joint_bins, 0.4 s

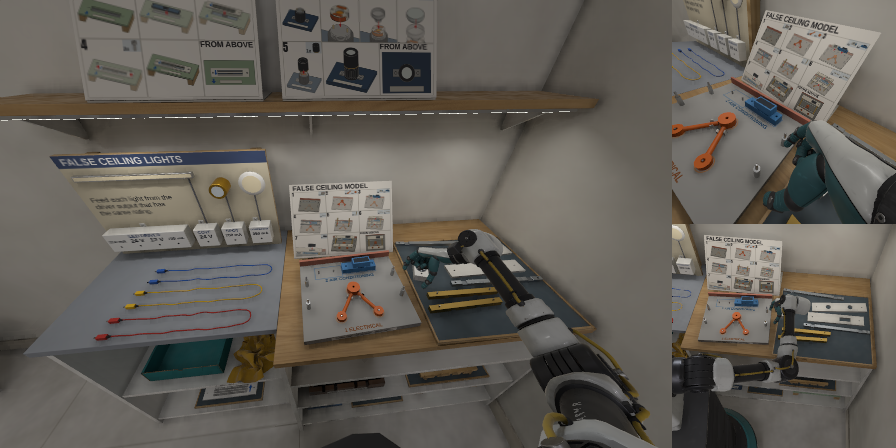R joints 18 52 82 84 -71 -10, 485 -435 895, -8 45 -89, 98 18 0, 49, tips 15 3 124, 15 90 126, 6 44 74, -10 40 66, -21 39 59. Torso joints 353. Base. Camera 90 -33 1469, 77 -25 -59, -30 -95 1

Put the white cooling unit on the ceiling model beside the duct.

128 128 129 128 128 129 131 128 128 128 128 128 128 128 128 128 128 128 128 128 128 128 128 125 62 152
